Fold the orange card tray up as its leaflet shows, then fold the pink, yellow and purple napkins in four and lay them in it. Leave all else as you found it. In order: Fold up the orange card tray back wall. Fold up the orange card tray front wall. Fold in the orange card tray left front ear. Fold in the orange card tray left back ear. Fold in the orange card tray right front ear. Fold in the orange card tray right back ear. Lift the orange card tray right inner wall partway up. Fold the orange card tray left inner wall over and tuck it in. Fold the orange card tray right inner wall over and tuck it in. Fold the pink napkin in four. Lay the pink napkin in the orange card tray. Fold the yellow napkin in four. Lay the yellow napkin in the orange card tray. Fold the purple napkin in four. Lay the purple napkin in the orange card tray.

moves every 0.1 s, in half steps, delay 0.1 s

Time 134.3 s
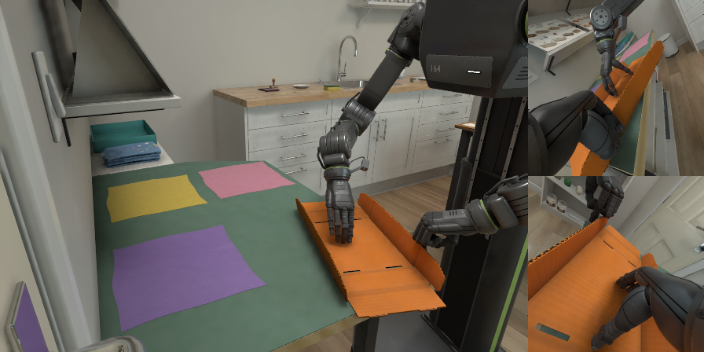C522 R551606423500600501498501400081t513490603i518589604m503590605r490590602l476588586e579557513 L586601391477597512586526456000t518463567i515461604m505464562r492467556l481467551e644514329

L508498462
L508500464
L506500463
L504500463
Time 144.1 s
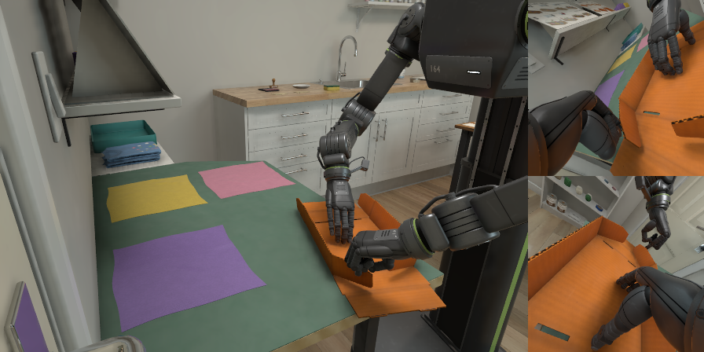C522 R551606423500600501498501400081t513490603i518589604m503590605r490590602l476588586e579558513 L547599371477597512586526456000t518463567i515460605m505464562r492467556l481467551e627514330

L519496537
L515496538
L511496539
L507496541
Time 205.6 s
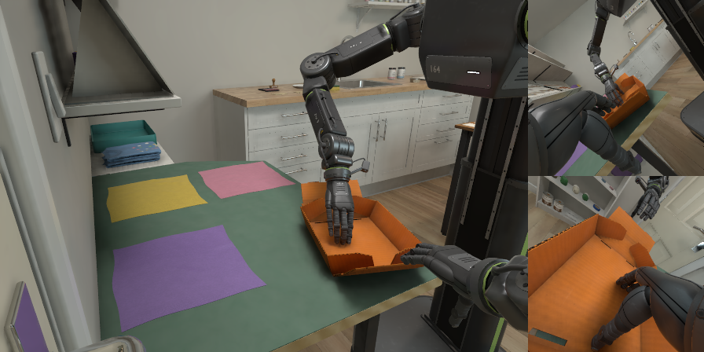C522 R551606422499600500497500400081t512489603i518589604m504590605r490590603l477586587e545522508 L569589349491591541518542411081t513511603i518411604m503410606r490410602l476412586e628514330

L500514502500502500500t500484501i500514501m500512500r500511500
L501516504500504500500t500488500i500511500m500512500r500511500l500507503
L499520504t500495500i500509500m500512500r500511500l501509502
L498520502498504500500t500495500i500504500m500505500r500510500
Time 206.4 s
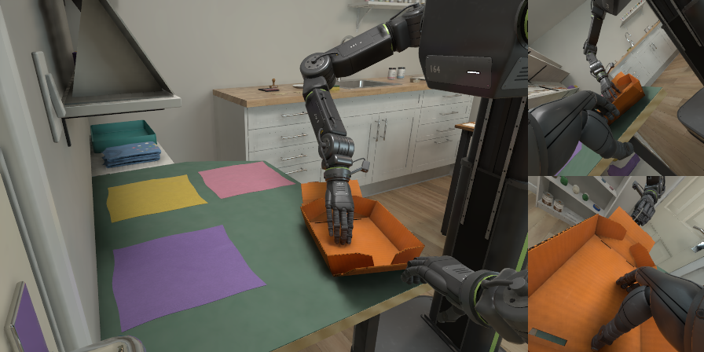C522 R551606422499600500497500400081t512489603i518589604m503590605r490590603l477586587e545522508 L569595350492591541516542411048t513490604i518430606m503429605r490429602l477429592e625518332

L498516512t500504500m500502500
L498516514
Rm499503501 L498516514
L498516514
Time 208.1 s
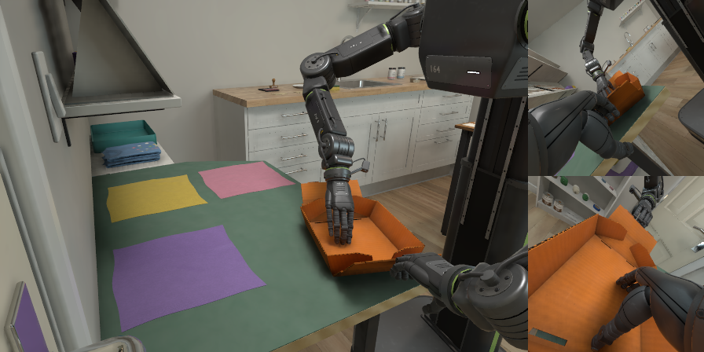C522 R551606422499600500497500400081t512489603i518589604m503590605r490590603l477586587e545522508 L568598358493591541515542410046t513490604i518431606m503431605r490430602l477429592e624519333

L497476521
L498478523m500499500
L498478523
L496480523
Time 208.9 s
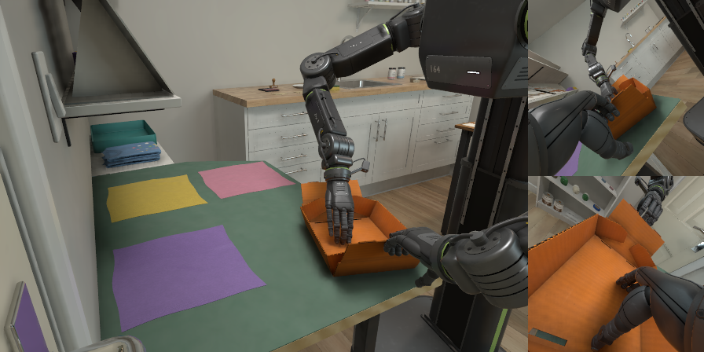C522 R551606422499600500497500400081t512489603i518589604m503590605r490590603l477586587e545522508 L567591365493591541516542411046t513490604i518431606m503431605r490430602l477429592e627515330

L497488529
L497488529
L495490529
L495490529m499498500
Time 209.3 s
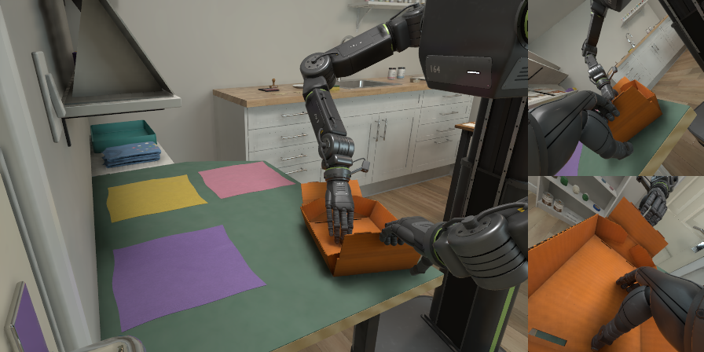C522 R551606422499600500497500400081t512489603i518589604m503590605r490590603l477586587e545522508 L566589370493591542516542411046t513490604i518431606m503432605r490430602l477429592e628514330

L495492529
L495494531
L495498531m500498500
L495500531
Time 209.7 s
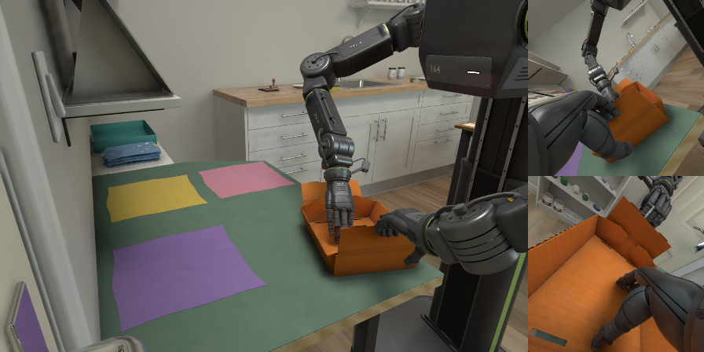C522 R551606422499600500497500400081t512489603i518589604m503590605r490590603l477586587e545522508 L565587375493591542516542411047t513490604i518431606m503431605r490430602l477429592e628514330

L497502529
L497504531
Rm499504500 L497506529e489502504
L495510529m501498500e485502505
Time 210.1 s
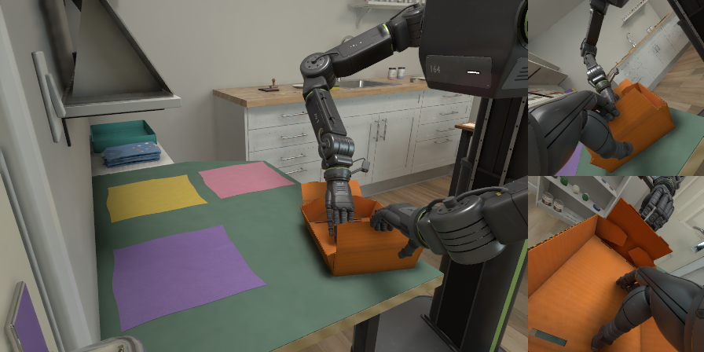C522 R551606422499600500497500400081t512489603i518589604m503589605r490590603l477586587e545522508 L565587380493591542516542411046t513490604i518431606m503431605r490430602l477429592e627514330

L494514527
L496518527i500498500m501499501
L496522525m500501500
L497526521i500497500
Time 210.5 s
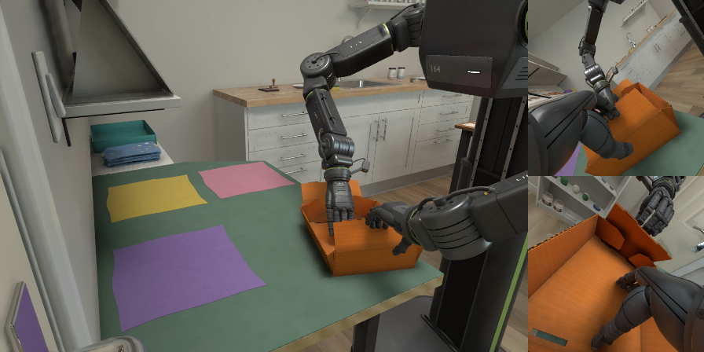C522 R551606422499600500497500400081t512489603i518589604m503590605r490590603l477586587e545522508 L564589385493590542515543411047t513490604i518433605m504430605r490430602l477429592e624515331

L499528518
L498528514
L498528512i500497500
L499524508
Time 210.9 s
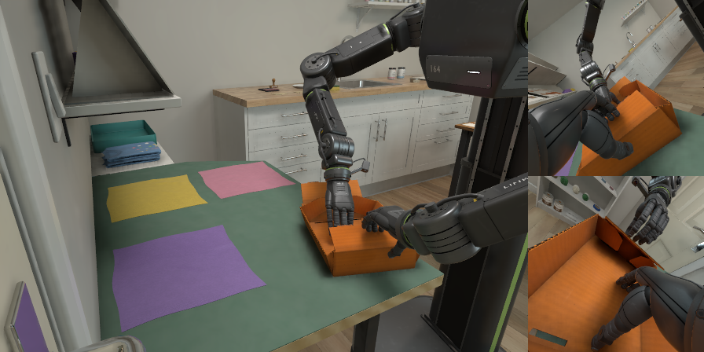C522 R551606422499600500497500400081t512489603i518589604m503590605r490590603l477586587e545522508 L564593388493590542515543411046t513490604i518432605m504431605r490430602l477429592e622518333

hold
Rm500504501 Li500497500
Lm500501501
hold
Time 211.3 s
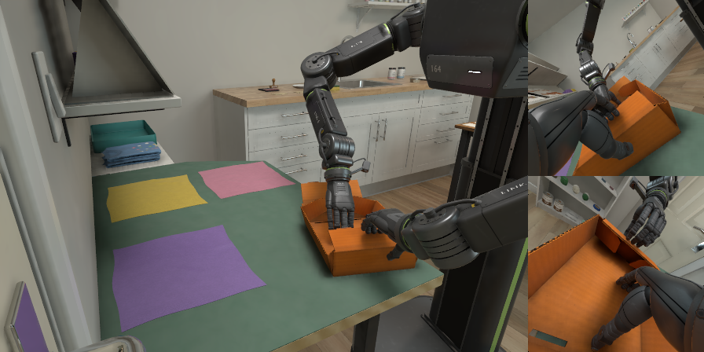C522 R551606422499600500497500400081t512489603i518589604m503589605r490590603l477586587e545522507 L564594388492590543515544412047t513490604i517431605m504430604r490430602l477429592e622519334

Li500497501
Lm499502502
hold
L500512502
L500512500
L499512496i501497501m500502502
Rm500504500 L501510494i501500500
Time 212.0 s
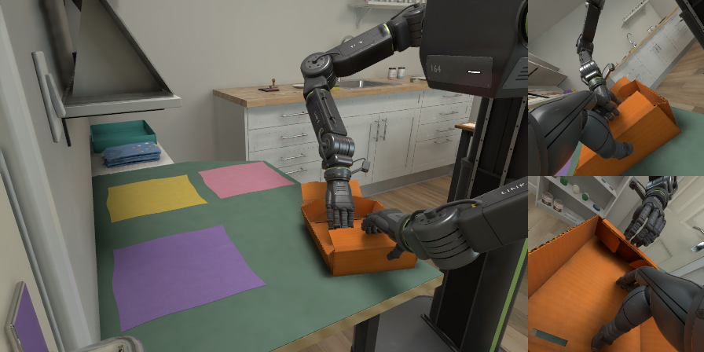C522 R551606422499600500496500400081t512489603i518589604m503590605r490590603l477586587e545522508 L564594388492590543515544412048t513490604i517429605m503430605r490430602l477429592e622519333

L501510492i500502500
L501510494
L501510494i499502500m500505501
Rm500503500 Li500501500m500507501
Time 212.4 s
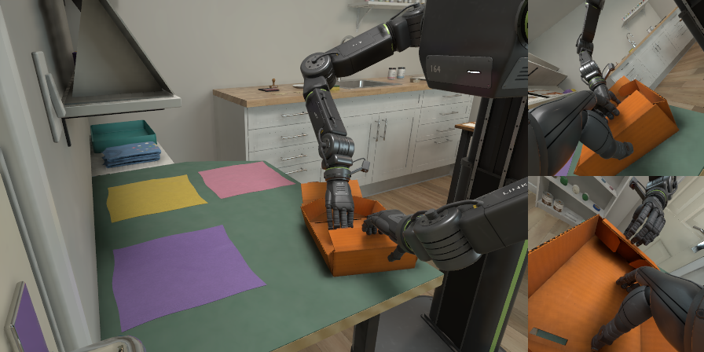C522 R551606422499600500496500400081t512489603i518589604m503590605r490590603l477586587e545522508 L564594387492590543515544411049t513491604i518430606m504427606r490430602l477429592e622519333

Lm499508500
Lm499509500
L500510500m499510499
Lm500511499
Rm500502501 Lm500512499
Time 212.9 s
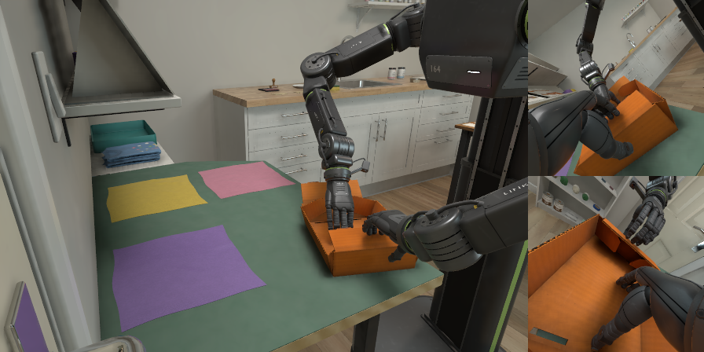C522 R551606422499600500496500400081t512489603i518589604m503591605r490590603l477586587e545522507 L564595387492590543515544411049t513491604i518431606m503427606r490430602l477429592e623519333

Lm500512499
Lm500512498
hold
Lm500511498
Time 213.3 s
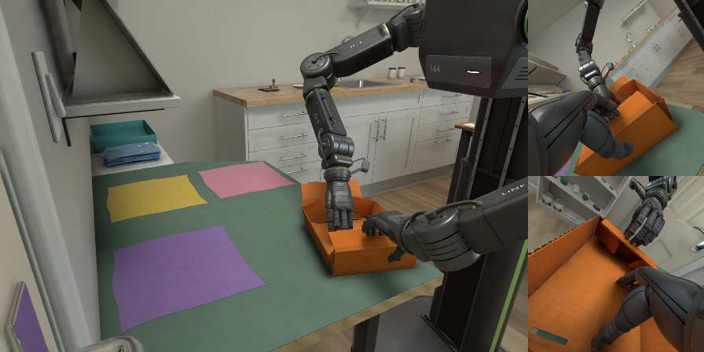C522 R551606422499600500496500400081t512489603i518589604m504590605r490590603l477586587e545522507 L564595387492590543515543411048t513491604i518431606m503430606r490430602l477429592e622519333

Rm500502501
L501504496m500510499
Rm500501501 L501498496498498498500
L501494496496498499500
L502490498
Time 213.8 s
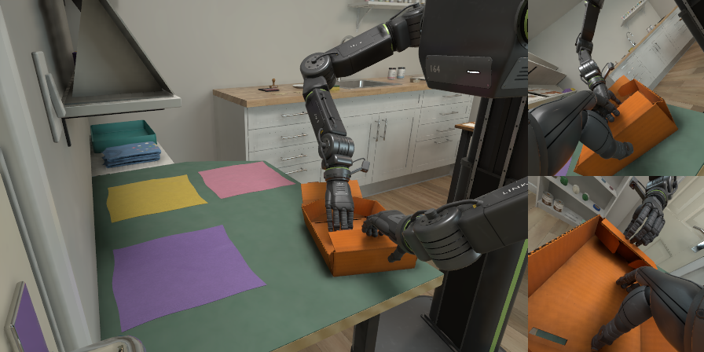C522 R551606422499600500496500400081t512489603i518589604m504590605r490590603l477586587e545522507 L564595387492590542516543411045t513491604i518431606m503434605r490430602l477429592e622519333

Rm499501501 L502488498m501505499
L501486496498500498500m501502500
L501488494498500498500m501499500
L503488491m500493501
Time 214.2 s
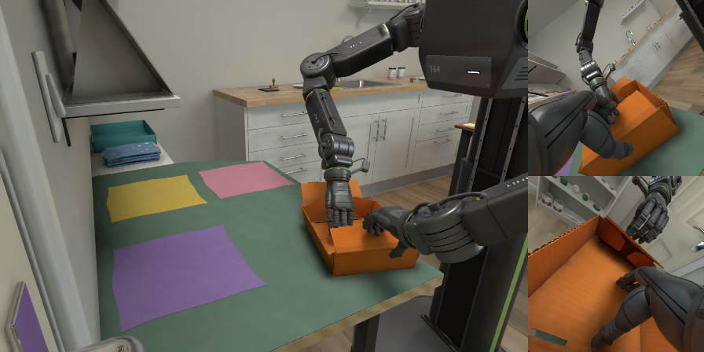C522 R551606422499600500497500400081t512489603i518589604m503590605r490590603l477586587e545522508 L564592387493591541516542410043t513491604i518430606m504439604r490430602l477429592e623517332

L502490489i500501500m500493501
L502490488m499494501
L502492488i500502499
L502492488
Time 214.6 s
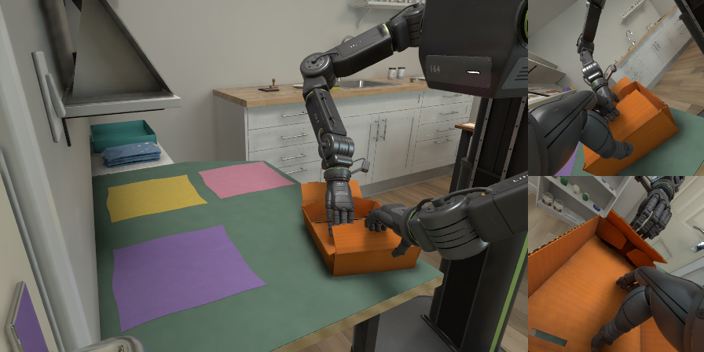C522 R551606422499600500497500400081t512489603i518589604m503590605r490590603l477586587e545522508 L564590385493591540516541410047t513491604i518431606m503432605r490430602l477429592e624515331

L504492487
L504492485
L502494488
L501496492i500499501m501499500
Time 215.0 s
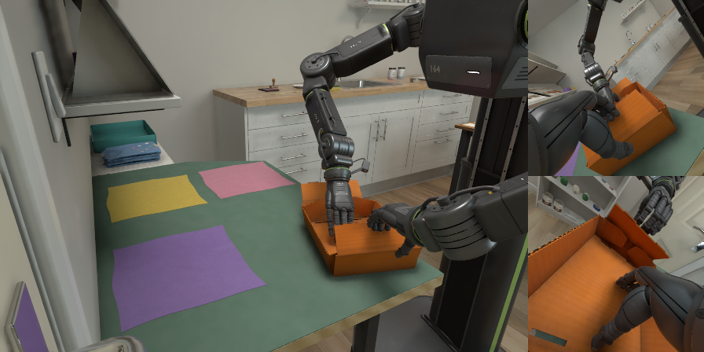C522 R551606422499600500497500400081t512489603i518589604m503590605r490590603l477586587e545522508 L565589382493591540516541410046t513491604i518432605m503431605r490430602l477429592e626514331

hold
hold
Li500498500
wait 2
L501504504i500498500
L499508508502500500500
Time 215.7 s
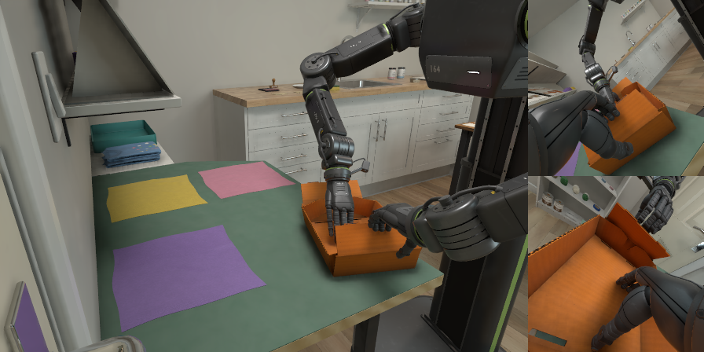C522 R551606422499600500497500400081t512489603i518589604m503590605r490590603l477586587e545522508 L565588381493591540516541410047t513491604i518432605m504431605r490430602l477429592e626514331

L500512510i500498500
Rm500502501 L498514511
L499514508
L499514508
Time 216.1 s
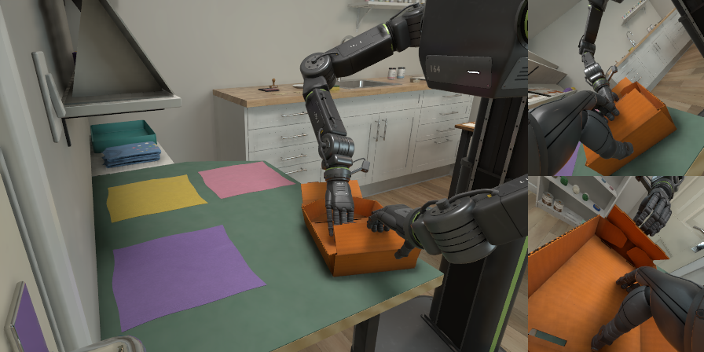C522 R551606422499600500497500400081t512489603i518589604m503590605r490590603l477586587e545522508 L564590383493591541516542411048t513491604i518430605m504431605r490430602l477429592e625515331

L499514508
Rm499502501 L497514509i500501501
L499516508i500502501
L499516506i500503500
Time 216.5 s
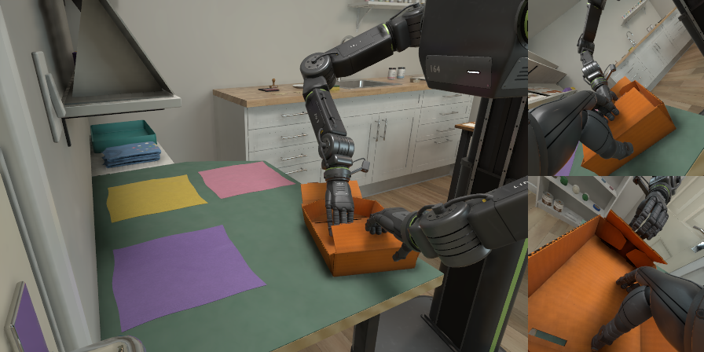C522 R551606422499600500496500400081t512489603i518589604m504590605r490590603l477586587e545522508 L564592384493591541516542411049t513491604i518428605m504431605r490430602l477429592e624517332

L499516506i499504500
L499518506i499505500
L499518506m499501500
L499518506
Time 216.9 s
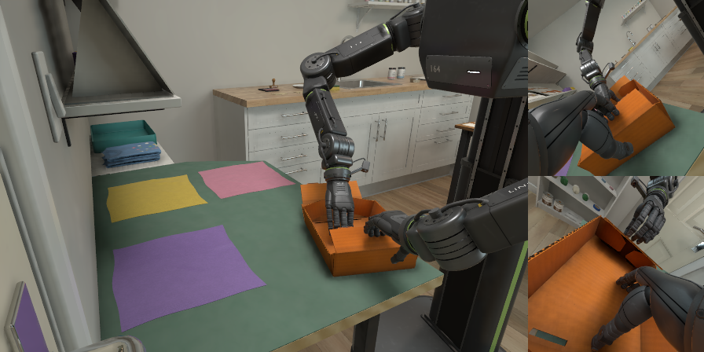C522 R551606422499600500497500400081t512489603i518589604m503590605r490590603l477586587e545522508 L564594385493591542516542411048t513491604i517430606m504430605r490430602l477429592e623518333

L499514504i500504499
L498512502498500500500
Lm499500501
Rm500502501 Lm499500502
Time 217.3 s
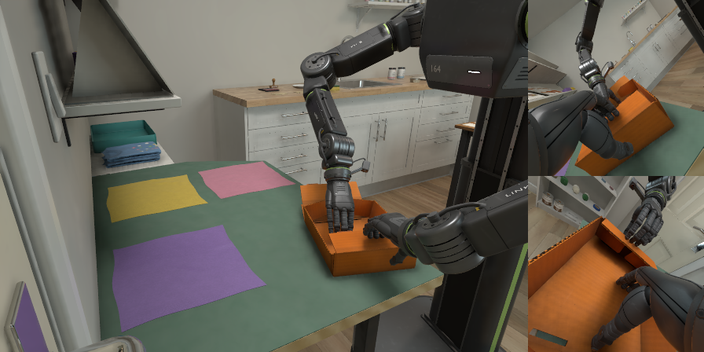C522 R551606422499600500497500400081t512489603i518589604m503590605r490590603l477586587e545522507 L564595386493590542516543411047t513491604i517431605m504431604r490430602l477429592e623519333

Li501503500
hold
Li501503500
Lt500497500i500505500m499502502r500503500l500502500
Rm501502501 L499510504493500497500t500495500m500504501r500505500l500505500
L499510504489500498500
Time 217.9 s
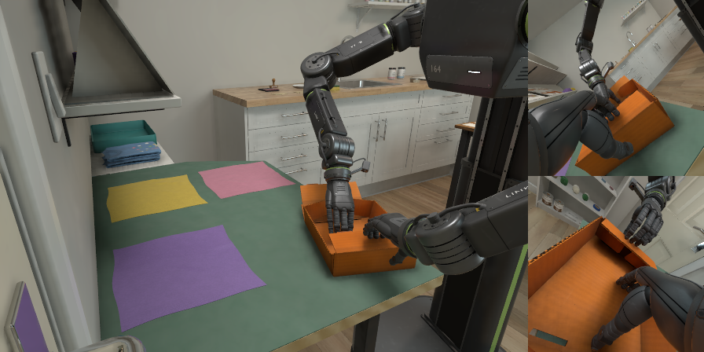C522 R551606422499600500496500400081t512489603i518589604m503590605r490590603l477586587e545522507 L564595386492590542516543411045t513490604i518432605m504431604r490432602l477430592e623519333

L499510506487500496500t500499500i500501500m500500501
L499508504487500496500t500491499i500505500m500502500
L499510506487500496500t501481496i499510499m500505500
L499514506488500498500t502472492i499515497m499508499
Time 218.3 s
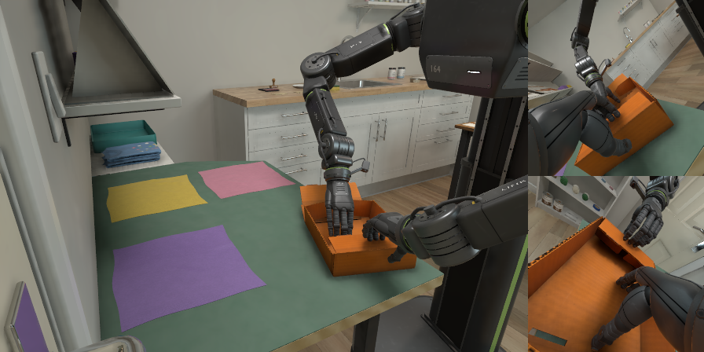C522 R551606422499600500496500400081t512489603i518589604m504590605r490590603l477586587e545522508 L564596386494593537516538409036t513483604i518435605m504433604r490435602l477434592e622518333

L499516506488500498500t499506501i500501500m499502501
L499518504488500498500t499514503
Rm500501501 L499514504489500498500t499517503
Lt500508501i500498501m500500502
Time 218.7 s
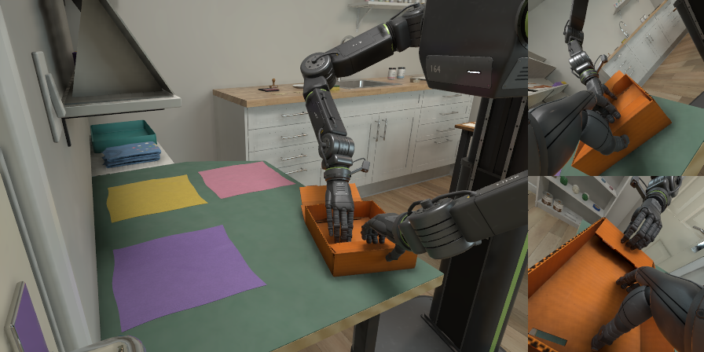C522 R551606422499600500496500400081t512489603i518589604m504590605r490590603l477586587e545522508 L564598387495595531516532407033t513482604i518437605m503436604r490435602l477434592e621517333

Lt500502500
hold
Lt500499500i500501500
Lt500499500
hold
Rm499501501 Lt500497500i500504500r500503500l500502500
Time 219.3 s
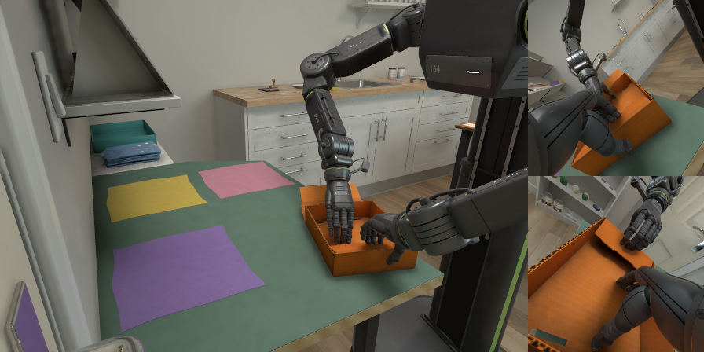C522 R551606422499600500496500400081t512489603i518589604m504590605r490590603l477586587e545522508 L563598387495595530516530406038t513486605i518436606m503435606r490435602l477434592e620517333

L500506502493500497500t500496499i500503499m500502499r500507500l500507500
L501508504487500496500t501492499i500505499m500503499
L501510504483500495500
L500510502481500495500r500502499
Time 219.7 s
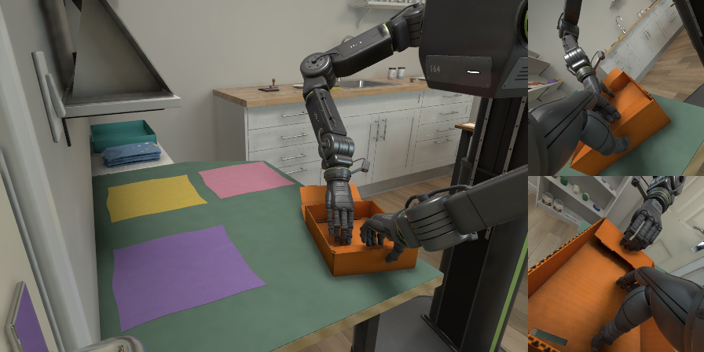C522 R551606422499600500497500400081t512489603i518589604m503590605r490590603l477586587e545522508 L563598388496597526517526405031t513481604i518438605m503437605r490440602l477440592e620516333

L502510502481500495500
L502510502481500495500r500501500
L502510502481500495500
Rm500501500 L500512502481500495500t500497499i500504500m500503500l500502500
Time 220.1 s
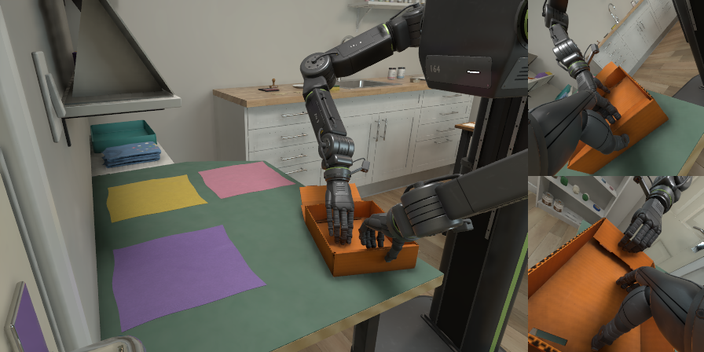C522 R551606422499600500497500400081t512489603i518589604m503590605r490590603l477586587e545522507 L564599388498599515517515403027t513478604i518440605m503438605r490441602l477441592e617513333

L500512502481500497500
L500510500483500497500m500503500l500502500
R502510502m500500501 L500508500488500498500t500497500r500501500
hold
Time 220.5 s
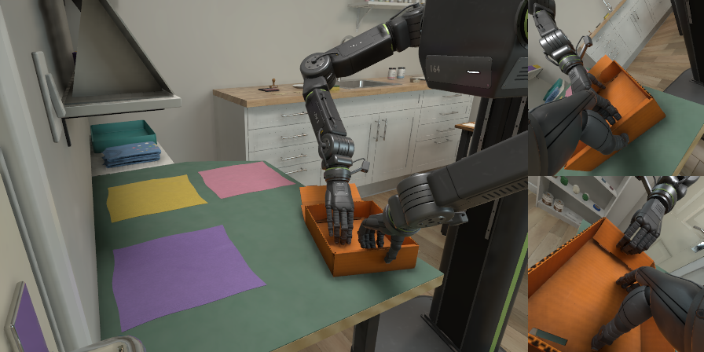C522 R551607422499600500497500400081t512489603i518589604m503590604r490590603l477586587e545522507 L563601388499600505517505402023t513477603i518442605m503440605r490441602l477443592e614511334

R502512502 Lr500501500
hold
Lt500499500i500501500m500499500
Rm499499502 Lt500498500
L502504498498500498500t500497499m500500501
L501506496t500495499i500503500m500503500l500502500
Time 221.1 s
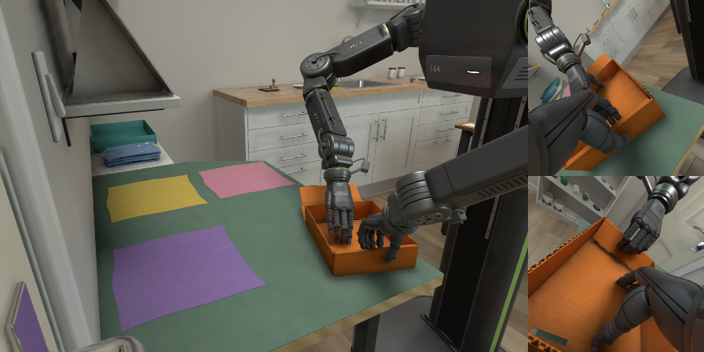C522 R551607422499600500497500400081t512489603i518589604m503590604r490590603l477586587e545522507 L563601388500600503517503402024t513477604i518442605m503440605r490442602l477443592e612510334

L501508496496500499500
L501508496496502499500i500504499r500501500
L501508496494502499500
L501508496t500496499r500501500
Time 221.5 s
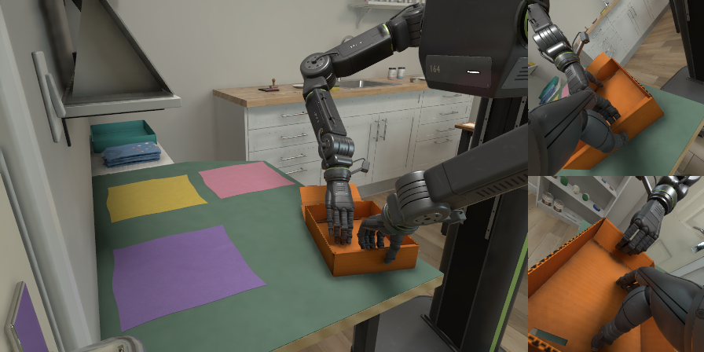C522 R551606422499600500497500400081t512489603i518589604m503590605r490590603l477586587e545522508 L563601388500600502517502401021t513476604i518443605m503441605r490442602l477445592e612509334

Rm500499502 L501508496494500499500t500495499i500504500m500503500r500502500l500501500
L501508494t500494499i500505500
L501508494494500499500t501493498i500506499m500503499
L501508494t501492498i499507498m500504499r500502499l500502500
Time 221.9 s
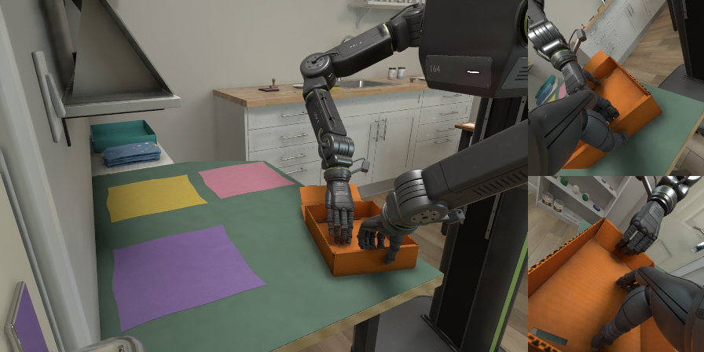C522 R551606422499600500497500400081t512489603i518589604m503590605r490590603l477586587e545522508 L563602387501600499517499401018t513474603i518444605m503443605r490443602l477445592e611509334

L501510494496502501500t501491498i499508498r500503499
Lt501490497
Rm499498502 L501508494t501489497i500509498m500505499r500502500
Rm499497502 Lt501488496i500510498
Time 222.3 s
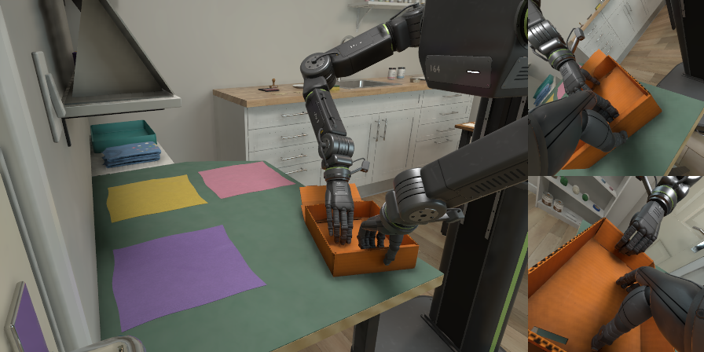C522 R551606422499600499497499400081t512489603i518589604m503591605r490590603l477586587e545522508 L563602387500600497516497401017t513473603i517444605m503443605r490444602l477447592e610508335

Lt501487496
Rm500497501 Lt501486495i499511497m501506498r500503499
hold
R502514502508502499500 Lt501484494i499512496
R502512502
Lt502482493i500513496m500507498
Rm499496502
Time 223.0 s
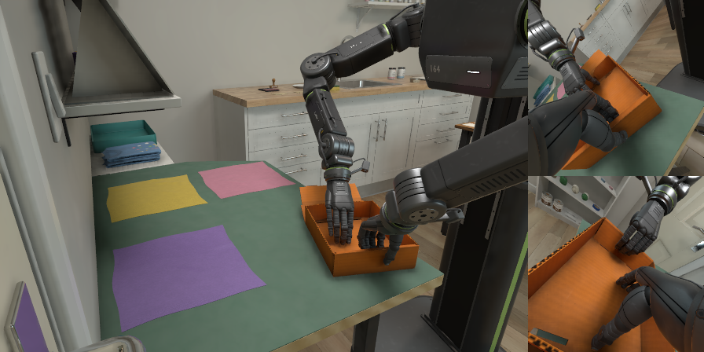C522 R551606422499600500496500400081t512489603i518589604m503591605r490590603l477586587e546523508 L563602387500600497515497401016t513472603i517444605m504443605r489444602l477447592e610508335

Lt502480492i500514496r500503499
L501506494t502479491i500515495r500504499
L501504494t502478490m500508497
Li499516495
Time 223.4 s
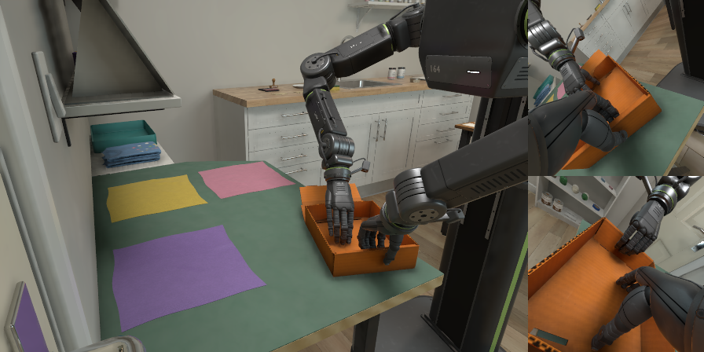C522 R551606422499600500496500400081t512489603i518589604m503591605r490590603l477586587e545523508 L563602387500600497515497401015t514472603i518445605m504443605r489444602l477447592e610508335

Rm500496502 L501502496t502477489i499517494m500509497
L501500496
Rm500496502 L501498496
hold
L502498498
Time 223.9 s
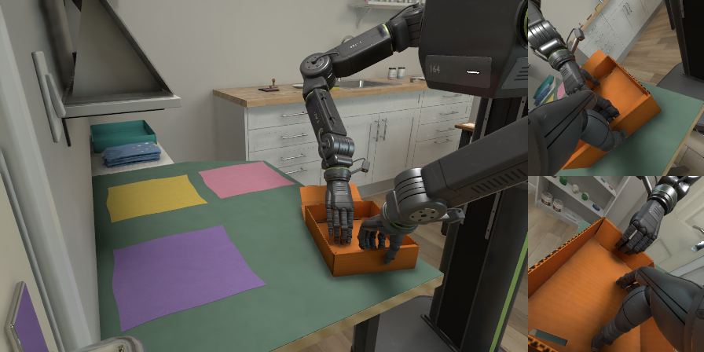C522 R551606422499600500496500400081t512489603i518589604m504590605r490590603l477586587e545522508 L563602387500600497515497401015t514471603i519445605m503443605r489445602l477447592e610508334

hold
Rm499495501 L502498498
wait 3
Rm499496502
hold
hold
Rm499495502 L500500502496500499500t501488496i499509498m500505499r500502499
L501500504491498497500t500499500i500501500m500501500r500501500
Rm499495503 L499502508488500498500t500501500i500499500m500499500r500499500l500499500
